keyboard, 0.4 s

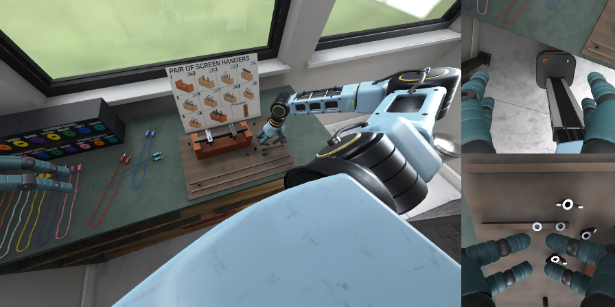R 181 593 426, -1 100 0, -95 -1 -30, 14, tips 19 -15 110, 19 15 109, -19 15 109, -19 -15 109. L -343 250 62, 0 100 0, 81 0 59, 112, tips 19 66 131, 19 -66 131, -19 -66 131, -19 66 131. Base. Head -36 58. Camera 630, 0 85 52, 100 0 0

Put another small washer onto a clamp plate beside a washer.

R> f20 x1
